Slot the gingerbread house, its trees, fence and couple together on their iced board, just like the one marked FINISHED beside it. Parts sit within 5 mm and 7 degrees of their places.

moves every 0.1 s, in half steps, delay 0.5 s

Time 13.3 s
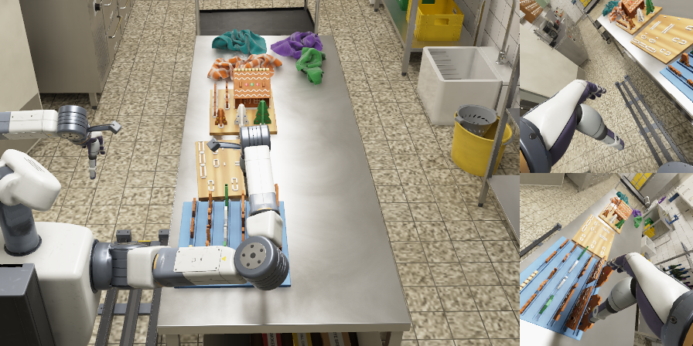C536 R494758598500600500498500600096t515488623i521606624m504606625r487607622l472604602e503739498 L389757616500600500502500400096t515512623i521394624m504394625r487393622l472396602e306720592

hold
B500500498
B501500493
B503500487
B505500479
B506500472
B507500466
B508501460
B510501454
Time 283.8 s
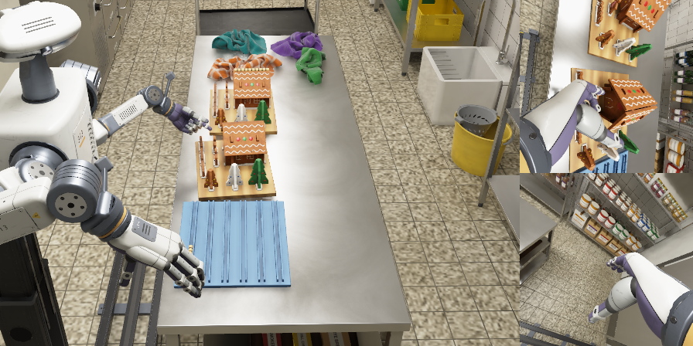C536 R461687434500600500600500501096t515488623i521606624m504606625r487607622l472604602e361669427 L457794725591527468497428431071t515511623i516395624m505456578r490460566l478461559e364767655

L460484437t500490492i500511492
L468486410t501489484i500511486
L479488395t501491486i501511484
L486490387t501489491i502510490e444498424
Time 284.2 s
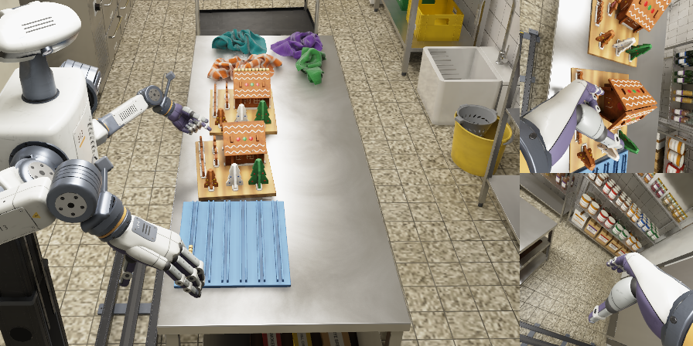C536 R461687434500600500600500501096t515488623i521606624m504606625r487607622l472604602e361669427 L456793725591527468497428431067t515509624i515397625m506456574r490460566l478461559e363767655

L490494387t501489497i502510496e427476444
L494496388501504498500t501490499i501509499e415458465
L495498391504508500500t500492499e419450481
L498498400510514502500t500497500e428446502
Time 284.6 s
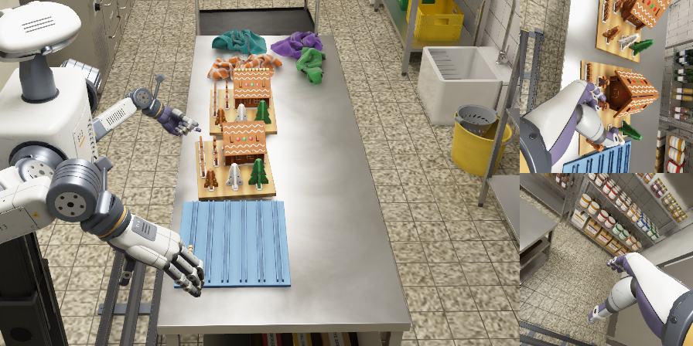C536 R461687434500600500600500501096t515488623i521606624m504606625r487607622l472604602e361669427 L449790714591527469498428431037t516489616i515417618m506456574r490460566l478461559e354769645

L500498416518522503500t499504499i500502499e443448521
L503500432522528504500t500502500i500503500e463462522
L504500441524530505500t500499500i500502500e479476515
L504500446524530505500t501497500
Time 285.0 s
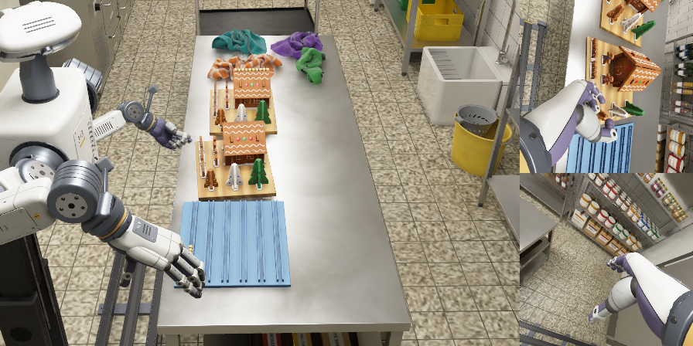C536 R461687434500600500600500501096t515488623i521606624m504606625r487607622l472604602e361668427 L446789690591528469497429430018t517476607i517429608m506456574r490460566l478461559e340765632

L503500448526530506500i500503499
L504500446526530506500t500495498i501507497m500500497r500499498l501500498
L504500446526530506500t500499500i500502500m501500500r500499500l501500500
L507500445524530505500i500498501m500500501r500500501
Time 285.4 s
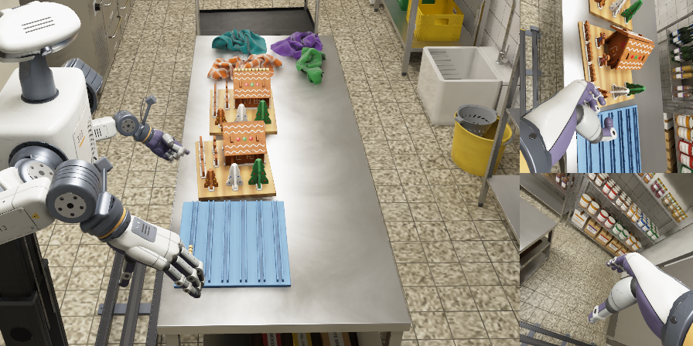C536 R461687434500600500600500501096t515488623i521606624m504606625r487607622l472604602e361669427 L446789672585534460489437423016t516476606i517433607m506456574r490460566l478461559e328755634

L507502445524530505500l500500501
L506502446524528505500
L504502446526528504500
L505502444526530504500e506508496
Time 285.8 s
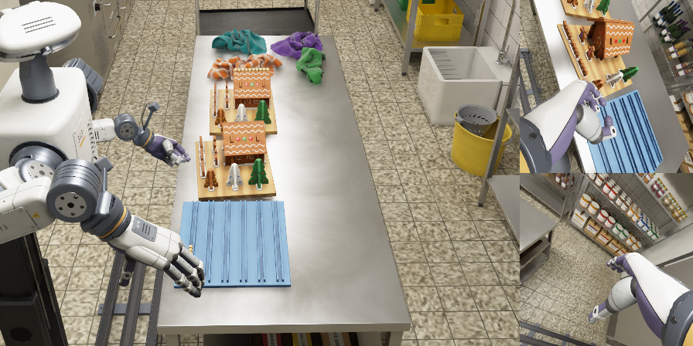C536 R461687434500600500600500501096t515488623i521606624m504606625r487607622l472604602e361669427 L446789660574545450474451417010t517472606i518436607m506456573r490460565l479461559e326752635

L507504445526530506500
L507504445524528505500
L507504445524528505500
L507506445526530506500
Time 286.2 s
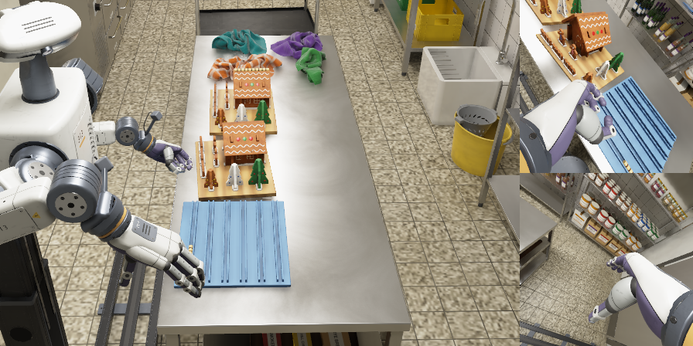C536 R461687434500600500600500501096t515488623i521606624m504606625r487607622l472604602e361669427 L447790648561557445458464417011t517472606i518435608m506456574r490460566l479461559e326752637

L507506445526530506500
L507506445524528505500
L507508443524528505500
L507510443524530505500
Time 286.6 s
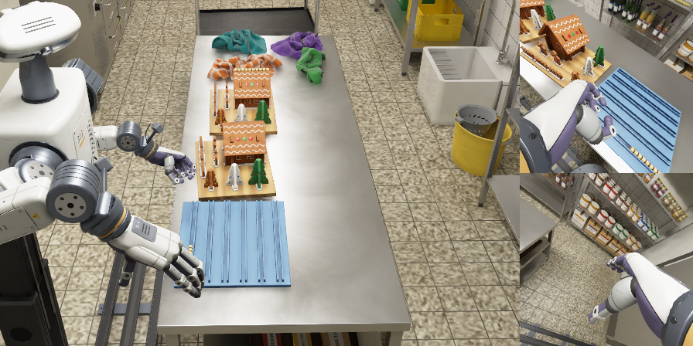C536 R461687434500600500600500501096t515488623i521606624m504606625r487607622l472604602e361669427 L448791636547570445442478422011t517472606i518434608m506456574r490460566l479461559e327754637

L507510445526530506500
L507512445526528506500
L505514442524528505500
L505516444524530505500
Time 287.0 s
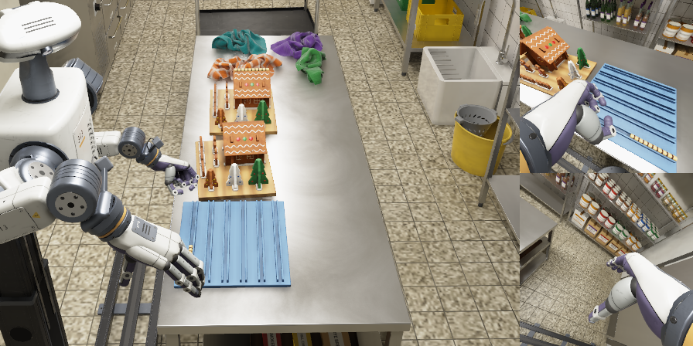C536 R461687434500600500600500501096t515488623i521606624m504606625r487607622l472604602e361669427 L449793625533581451427489433011t517472606i518434608m506456574r490460566l479461559e331757637

L507518445524530505500e542524503
L506520446526528506500e543524500
L506524446526528506500e543524493
L507528449524530505500e542524491
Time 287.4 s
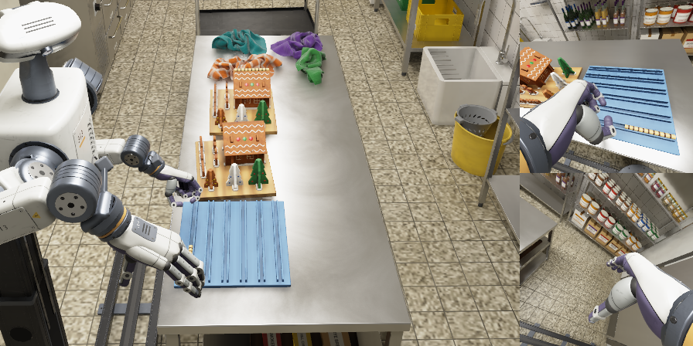C536 R461687434500600500600500501096t515488623i521606624m504606625r487607622l472604602e361669427 L450795613520590461415497448011t517472606i518434608m506456574r490460566l479461559e338762637

L507530449524530505500e543524489
L505534455524526505500e539518489
L503542458522524504500e534514490
L503546469516520504500
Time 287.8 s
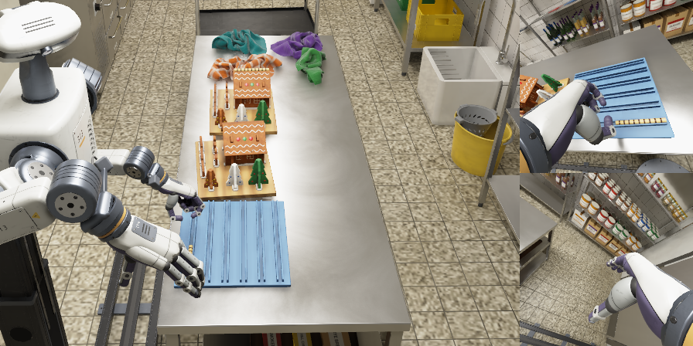C536 R461687434500600500600500501096t515488623i521606624m504606625r487607622l472604602e361668427 L450799602510596475406501467011t517472606i518434608m506456574r490460566l479461559e346767637

L503544482507512503500
L501534492504506501500
L499518497
hold
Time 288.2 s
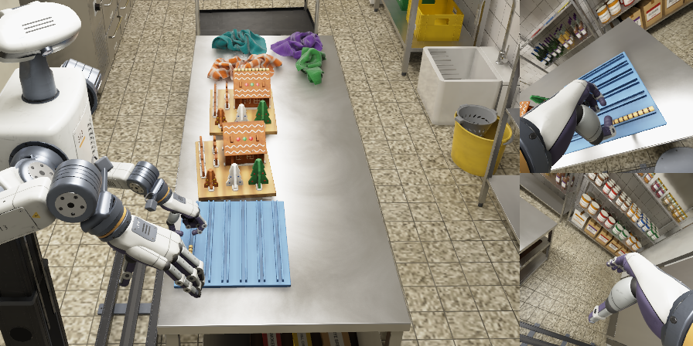C536 R461687434500600500600500501096t515488623i521606624m504606625r487607622l472604602e361668427 L451806592503600492401502487011t517472606i518434608m506456574r490460566l479461559e354772635

hold
L500512500
L500526500
L500534500
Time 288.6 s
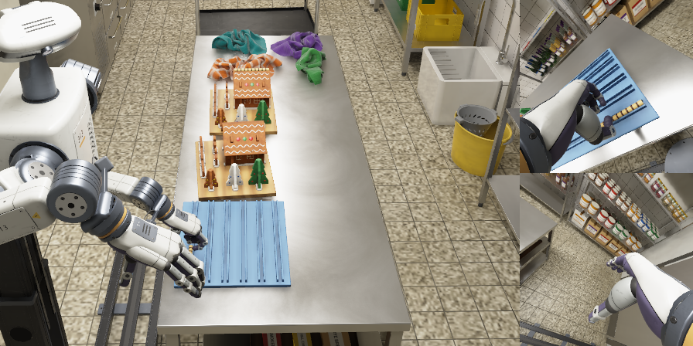C536 R461687434500600500600500501096t515488623i521606624m504606625r487607622l472604602e361668427 L452815588500600500400500498011t517472606i518434608m506456574r490460566l479461559e358773634

L500532500
L500530500
L500528500
L500522500
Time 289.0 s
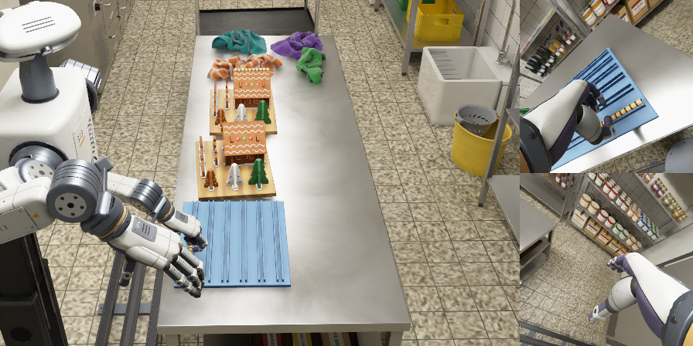C536 R461687434500600500600500501096t515488623i521606624m504606625r487607622l472604602e361668427 L452817588500600500400500498011t517472606i518434608m506456574r490460566l479461559e358773634

L499516502
L500510500
L500504500
hold
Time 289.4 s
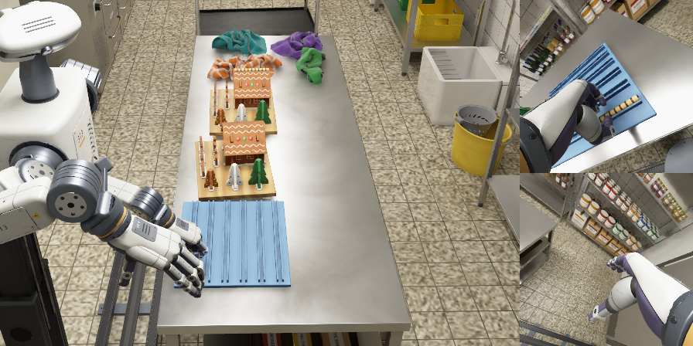C536 R461687434500600500600500501096t515488623i521606624m504606625r487607622l472604602e361668427 L452823588500600500400500498011t517472606i518434608m506456574r490460566l479461559e357773633

hold
Lt500495500i500505500
hold
Li500505500
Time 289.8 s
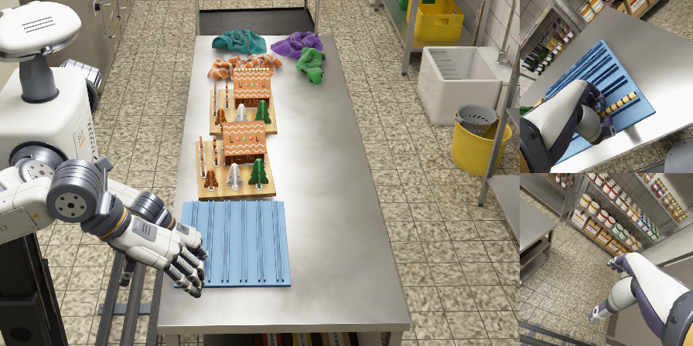C536 R461687434500600500600500501096t515488623i521606624m504606625r487607622l472604602e361668427 L452827588500600500400500498011t517472606i518434608m506456574r490460566l479461559e357773633

Li500505500
Lt500499500i500505500
Lt501498500i501505500
Lt500497500i500501500
Lt500497500
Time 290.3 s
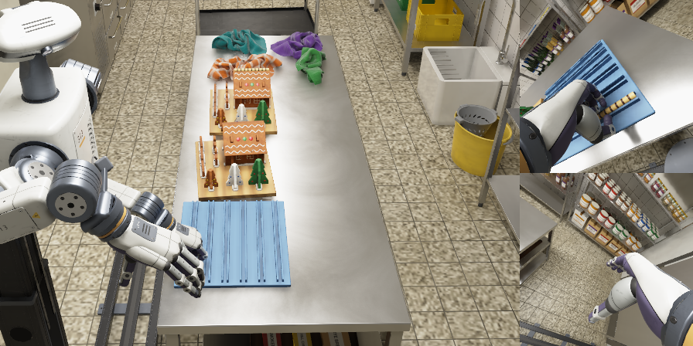C536 R461687434500600500600500501096t515488623i521606624m504606625r487607622l472604602e361668427 L452827588500600500400500498006t517468606i518438608m506456574r490460566l479461559e357773633

Lt500497500i500500499
Lt500500499i500504498r500500499
Lt500499498i501506497m500500497r500500497l500500498
hold
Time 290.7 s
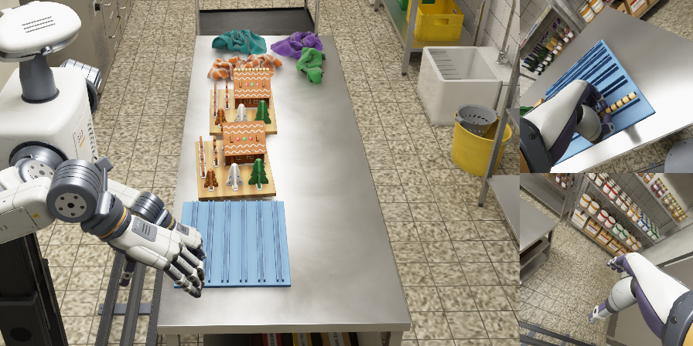C536 R461687434500600500600500501096t515488623i521606624m504606625r487607622l472604602e361668427 L452827588500600500400500498002t517466606i518442609m506456574r490460566l479461559e357773633

L498496499t501497498m500500497r500500497l501500497
L498486499i501505498m500500497r500500497
L499472502m500500497r500500497l501499498
L502458507t500496498m500500497r500500497l500500498
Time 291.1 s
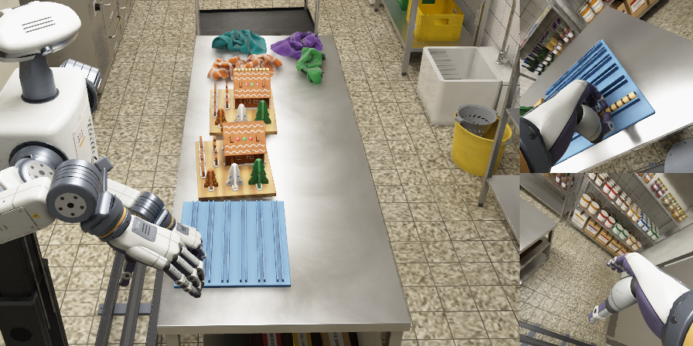C536 R461687434500600500600500501096t515488623i521606624m504606625r487607622l472604602e361668427 L452826588500600500400500498000t517464607i518441608m506456574r490460566l479461559e357773633

L505450519500496500500m500500497l500500498
L511448539500490500500
L515448560500482500500m500499497r500499498l500499498e505498519
L520448576500474500500
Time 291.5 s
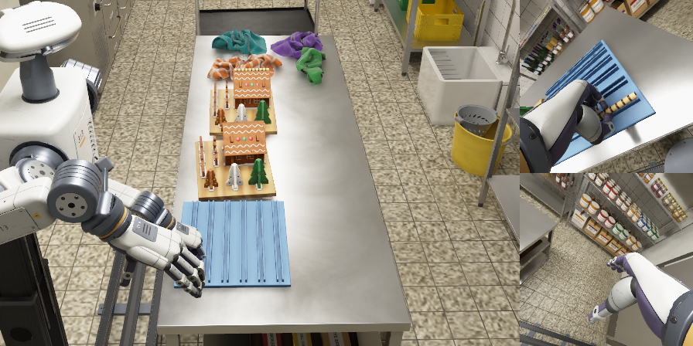C536 R461687434500600500600500501096t515488623i521606624m504606625r487607622l472604602e361668427 L452825588500600500400500498001t518466606i519443608m506456570r490460562l479461556e357773633

L524452587500468500500
L527456596500462500500r499499499l500499499
L527460601500462500500
L527462603502460501500
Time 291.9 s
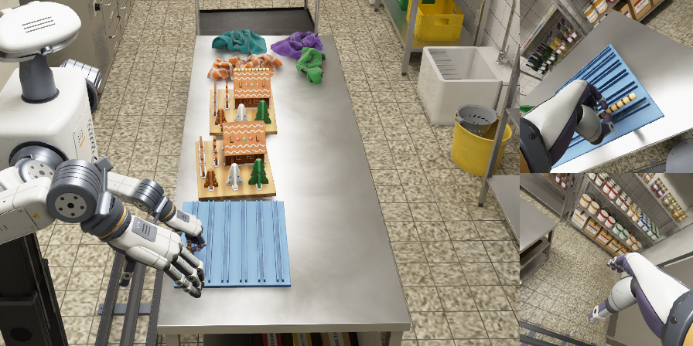C536 R461687434500600500600500501096t515488623i521606624m504606625r487607622l472604602e361668427 L453816592500600500400500495001t518466606i519443608m506456566r490460560l479461554e357773634

L528464603502460501500e531506508
L528468603500462500500e537506510
L528472603500462500500e541508512
L528472605502460501500
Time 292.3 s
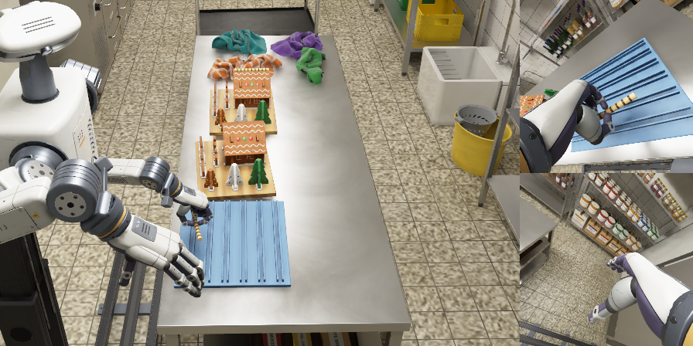C536 R461687434500600500600500501096t515488623i521606624m504606625r487607622l472604602e361669427 L457806610500600500404500473001t518466606i519443608m506455564r490459558l478459552e359773637

L528472605502460501500
L528474605502462501500
L528478605502462501500
L530478606503462499500e560498523
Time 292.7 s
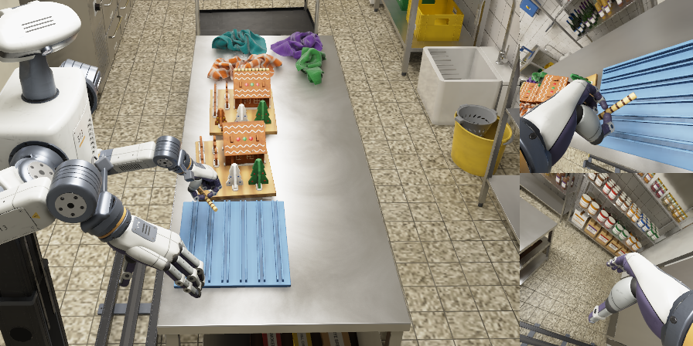C536 R461687434500600500600500501096t515488623i521606624m504606625r487607622l472604602e361668427 L463798631500600499415500447001t518466606i519443608m506455564r490459557l478459552e365774638

L530480606503462499500e563494527
L529480608502460501500e566490528
L527482607500460500500
L527482607500462500500
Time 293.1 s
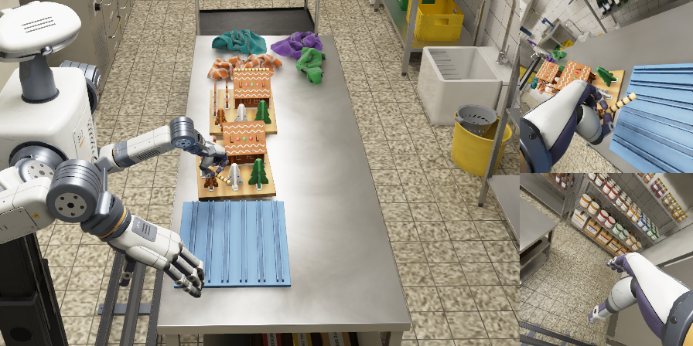C536 R461687434500600500600500501096t515488623i521606624m504606625r487607622l472604602e361668427 L469792654500600499434499425001t518466606i519443608m506455564r490459557l478459552e375776640

L528486605502462501500
L529486608503462499500
L531490609503460499500
L530492610502462501500e570458540
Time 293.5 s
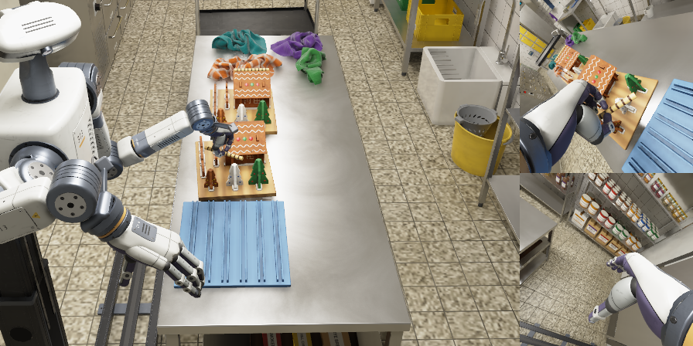C536 R461687434500600500600500501096t515488623i521606624m504606625r487607622l472604602e361669427 L475788676500600500457500410001t518466606i519443608m506455564r490459557l478459552e389775645

L527498601502466501500
L524502593503474499500
L519510572501484498500
L513516550
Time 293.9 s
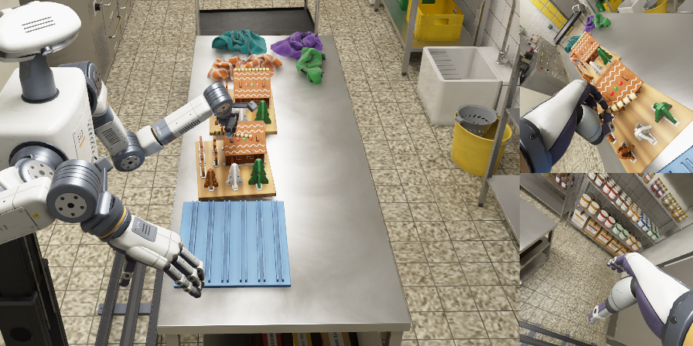C536 R461687434500600500600500501096t515488623i521606624m504606625r487607622l472604602e361668427 L480785698500600499484499401001t518466606i519443608m506455564r490459557l478459552e403770651

L507516526
L503508510502500501500
L501502503
hold
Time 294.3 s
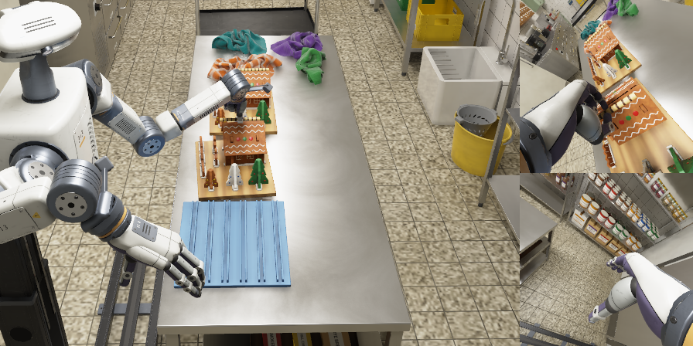C536 R461687434500600500600500501096t515488623i521606624m504606625r487607622l472604602e361668427 L486785720500600500508500400001t518466606i519443608m506455564r490459557l478459552e417761659

hold
L500510500
L501518503
L501520503
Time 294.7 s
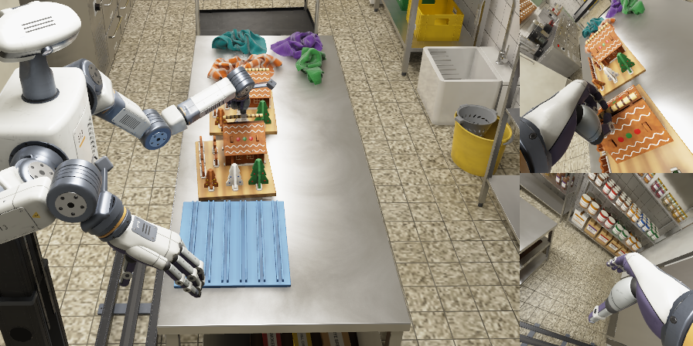C536 R461687434500600500600500501096t515488623i521606624m504606625r487607622l472604602e361668427 L488787727500600500511500401001t518466606i519443608m506455564r490459557l478459552e420758661

L502518501
L500516500
L500512500
L500506500i500503499r500499500
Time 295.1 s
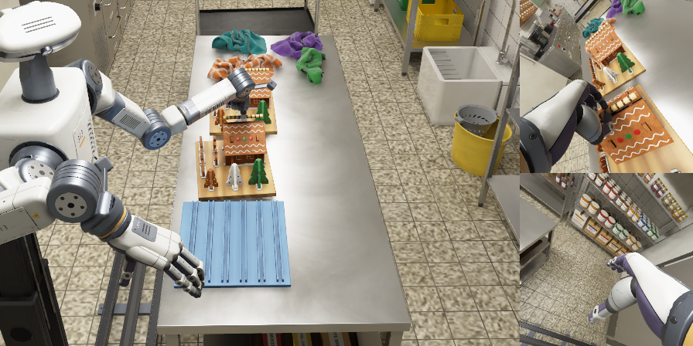C536 R461687434500600500600500501096t515488623i521606624m504606625r487607622l472604602e361668427 L488788727500600500511500401001t518466606i519443608m506455564r490459557l478459552e420758661

hold
hold
L500500500t500495498i501505498
Lt500496498i500504498
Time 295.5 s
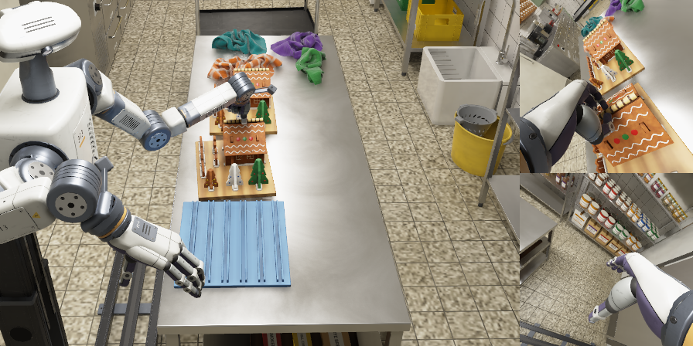C536 R461687434500600500600500501096t515488623i521606624m504606625r487607622l472604602e361668427 L488792728500600500511500401001t518466606i519443608m506455564r490459557l478459552e420759660

Lt500499499i500501499
Lt500501500i500499500
Lt500504500i499496500
Lt500506501i499494500
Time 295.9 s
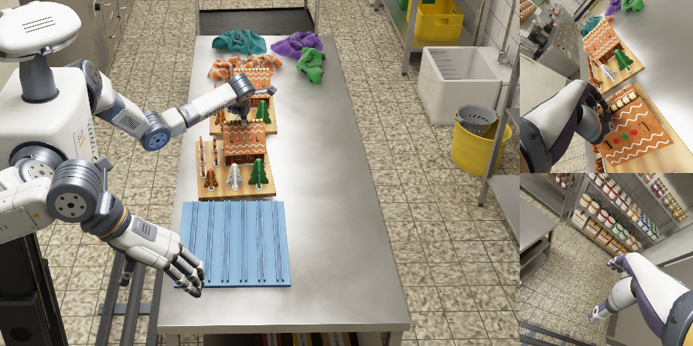C536 R461687434500600500600500501096t515488623i521606624m504606625r487607622l472604602e361668427 L488793728500600500511500401001t518466606i518443609m506455564r490458557l478459552e420759660

Lt500508501i499489499m500501504r500502503l500500502
Li499492499m500501507r500503504l500501503
Lm500501507r500501506
Lm500500505l501503504
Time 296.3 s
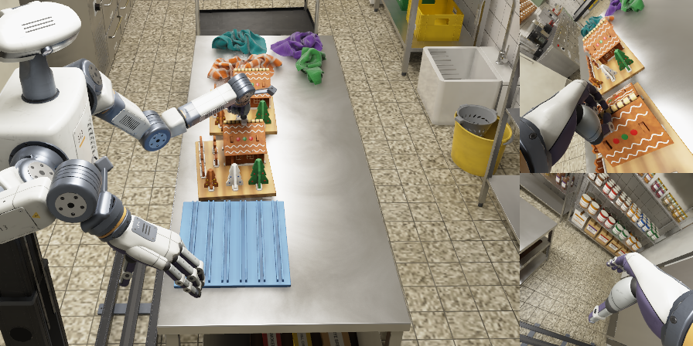C536 R461687434500600500600500501096t515488623i521606624m504606625r487607622l472604602e361668427 L488793728500600500511500401002t517466606i518443609m506455564r490458557l478459552e420759660

Lm500500503r500499503l501502503
L500498500m500500502r500500502l501501503
L500484500r500500502
L500466500m500500501
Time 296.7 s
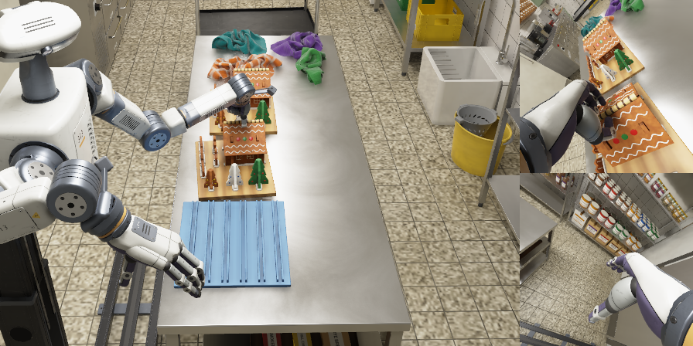C536 R461687434500600500600500501096t515488623i521606624m504606625r487607622l472604602e361668427 L488793727500600500511500401015t517474607i517432608m506456569r490460561l478459554e420759660

L500446500l500500501
L499430497
L494416483
L486416464l500499501
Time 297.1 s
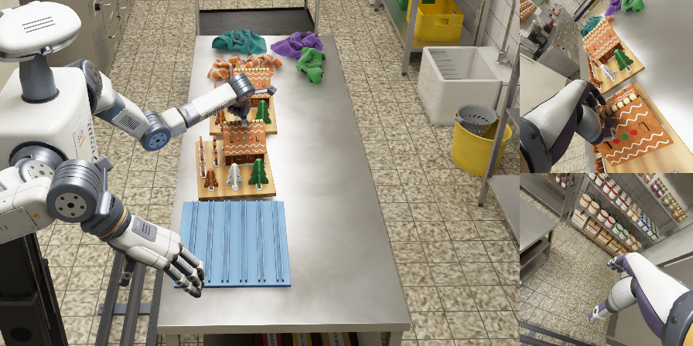C536 R461687434500600500600500501096t515488623i521606624m504606625r487607622l472604602e361668427 L488792727500600500511500401016t517475607i517432608m506457573r490460565l479462558e420759660

L481422445e494504500
L479436432
L483452429
L489466435
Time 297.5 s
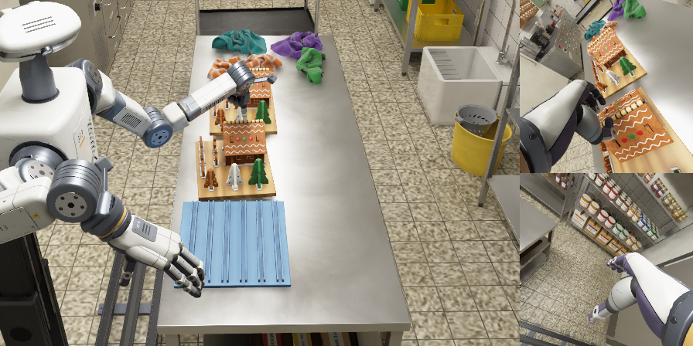C536 R461687434500600500600500501096t515488623i521606624m504606625r487607622l472604602e361668427 L488780727500600500511500401016t517475607i517431608m506457574r490459566l479462559e422757662

L495476447
L500484461e512506479
L500492478e512506481
hold
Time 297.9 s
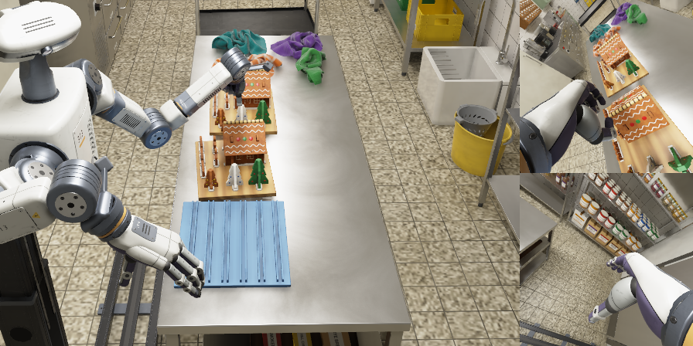C536 R461687434500600500600500501096t515488623i521606624m504606625r487607622l472604602e361668427 L484765715500600501511501401016t517475607i517431608m506457574r490459566l478461560e421758662

hold
hold
hold
hold
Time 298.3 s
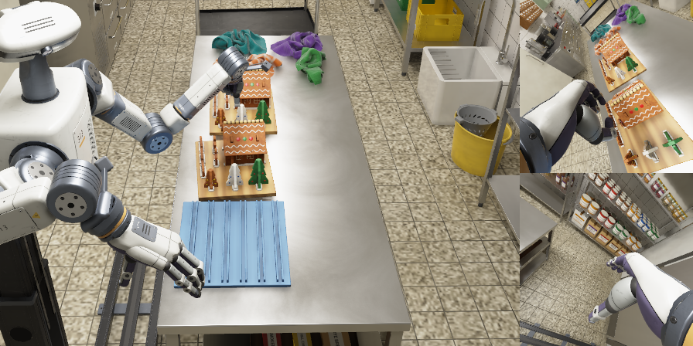C536 R461687434500600500600500501096t515488623i521606624m504606625r487607622l472604602e361668427 L483760705500600500511500401016t517475607i517431608m506457574r490459566l478461560e422759658

hold
hold
hold
hold
